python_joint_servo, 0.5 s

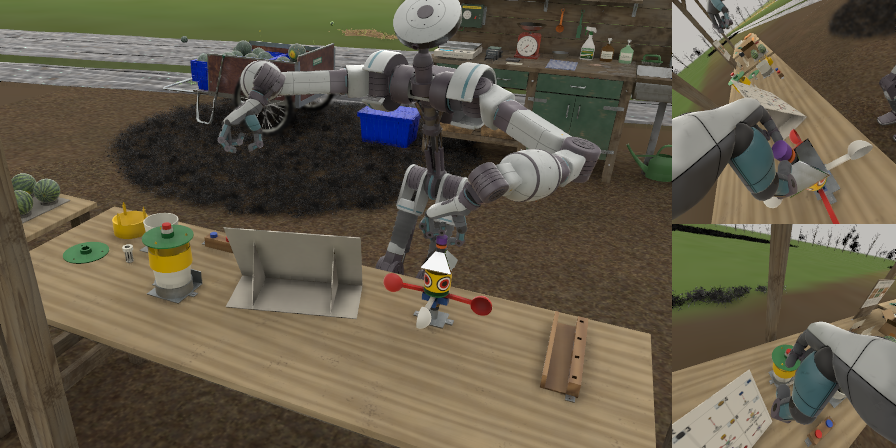R joints 106 49 -73 101 55 -83 92, 829 -215 453, 21 30 -93, 82 -57 0, 20, tips 24 30 133, 25 87 135, 8 54 93. L joints 81 67 -59 89 112 -78 -62, 670 416 271, -2 0 -100, -19 98 1, 20, tips 24 -30 133, 25 -84 136, 9 -56 78. Torso joints 512. Base. Camera 2068 1057 1085, -72 -53 -45, -60 80 1
right.servo_j([1.844, 0.850, -1.273, 1.764, 0.959, -1.451, 1.603])
right.gripper.move(0.020)
right.move_thumb(0.024, 0.030, 0.133)
right.move_index(0.025, 0.087, 0.135)
right.move_middle(0.008, 0.054, 0.093)
left.servo_j([1.411, 1.167, -1.023, 1.552, 1.953, -1.368, -1.083])
left.gripper.move(0.020)
left.move_thumb(0.024, -0.030, 0.133)
left.move_index(0.025, -0.084, 0.136)
left.move_middle(0.009, -0.056, 0.078)
torso.move(0.512)
base.move(0.000, 0.000, 0.000)

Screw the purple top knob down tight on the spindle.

right.servo_j([1.845, 0.849, -1.273, 1.764, 0.958, -1.452, 1.603])
right.gripper.move(0.021)
right.move_middle(0.008, 0.054, 0.092)
left.servo_j([1.378, 1.342, -1.077, 1.853, 1.513, -0.955, -0.064])
left.gripper.move(0.019)
left.move_thumb(0.024, -0.031, 0.133)
left.move_index(0.025, -0.086, 0.136)
left.move_middle(0.009, -0.054, 0.091)
